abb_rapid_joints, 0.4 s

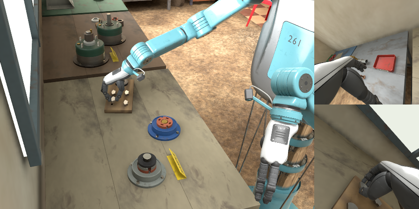R joints 13 46 -15 77 18 -50 49, 478 -523 52, 4 -3 -100, 82 -57 5, 12, tips 16 33 124, 21 60 125, 4 60 125. L joints 27 3 -27 113 -21 -114 50, 464 165 221, 0 0 -100, -81 -59 0, 96, tips 15 12 123, 21 -106 124, 4 -106 125. Torso joints 416. Base. Camera 958 412 760, -49 -65 -58, -81 58 3
T_ROB_R: MoveAbsJ [12.9,45.9,-14.8,77.1,18.1,-49.7,48.6], vmax, fine, tool0;
T_ROB_R: g_MoveTo 11.8;
T_ROB_R: Set_thumb [15.6,33.2,124.2];
T_ROB_R: Set_index [21.4,60.4,125.2];
T_ROB_R: Set_middle [3.7,59.6,125.0];
T_ROB_L: MoveAbsJ [26.9,2.8,-27.3,113.2,-21.3,-113.8,50.3], vmax, fine, tool0;
T_ROB_L: g_MoveTo 96.0;
T_ROB_L: Set_thumb [15.2,11.9,123.1];
T_ROB_L: Set_index [21.2,-105.6,124.2];
T_ROB_L: Set_middle [4.1,-106.2,125.3];
Set_torso [416.1];
Set_base [0.0,0.0,0.0];

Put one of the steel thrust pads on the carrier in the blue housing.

T_ROB_R: MoveAbsJ [6.9,40.4,-14.5,100.9,2.8,-76.6,69.1], vmax, fine, tool0;
T_ROB_R: g_MoveTo 0.0;
T_ROB_R: Set_thumb [15.9,37.1,122.7];
T_ROB_R: Set_index [21.2,57.4,124.4];
T_ROB_R: Set_middle [3.8,57.8,124.3];
T_ROB_L: MoveAbsJ [27.0,2.8,-27.2,113.3,-21.3,-113.8,50.2], vmax, fine, tool0;
